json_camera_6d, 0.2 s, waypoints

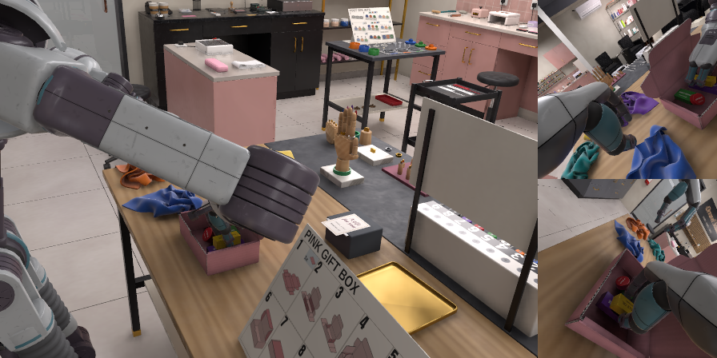R -117 156 1350, 22 82 53, -45 -40 80, 27, tips 21 34 153, 30 80 155, 6 82 154. L -289 -75 1526, 17 87 47, -97 23 -7, 31, tips 21 -32 153, 30 -83 154, 6 -83 154. Base. Camera 794, 3 -90 -44
{"right": {"position": [-0.117, 0.156, 1.350], "rotation": [-0.867, 0.414, -0.279, -0.449, -0.403, 0.798], "gripper": 0.027, "thumb": [0.021, 0.034, 0.153], "index": [0.030, 0.080, 0.155], "middle": [0.006, 0.082, 0.154]}, "left": {"position": [-0.289, -0.075, 1.526], "rotation": [0.163, 0.442, -0.882, -0.972, 0.226, -0.066], "gripper": 0.031, "thumb": [0.021, -0.032, 0.153], "index": [0.030, -0.083, 0.154], "middle": [0.006, -0.083, 0.154]}, "base": [0.000, 0.000, 0.000]}

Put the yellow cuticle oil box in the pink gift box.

{"right": {"position": [-0.117, 0.156, 1.350], "rotation": [-0.867, 0.414, -0.279, -0.449, -0.403, 0.798], "gripper": 0.033, "thumb": [0.021, 0.029, 0.153], "index": [0.030, 0.085, 0.155], "middle": [0.006, 0.087, 0.154]}, "left": {"position": [-0.289, -0.075, 1.526], "rotation": [0.163, 0.442, -0.882, -0.972, 0.226, -0.066], "gripper": 0.031, "thumb": [0.021, -0.032, 0.153], "index": [0.030, -0.083, 0.154], "middle": [0.006, -0.083, 0.154]}, "base": [0.000, 0.000, 0.000]}
